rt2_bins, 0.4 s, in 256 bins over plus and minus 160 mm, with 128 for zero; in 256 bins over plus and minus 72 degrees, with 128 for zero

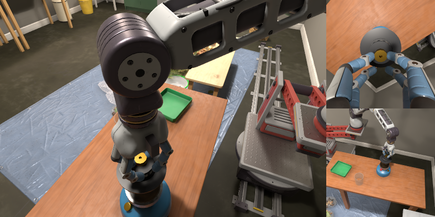R 780 -522 976, -1 -1 -100, -82 57 0, 24, tips 18 -19 147, 18 20 147, -18 18 146, -18 -17 146. Camera 956 -406 1337, -67 -28 -69, -40 92 1

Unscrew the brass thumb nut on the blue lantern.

0 125 130 128 128 128 152 243 128 140 124 128 112 122 128 115 122 128 142 122
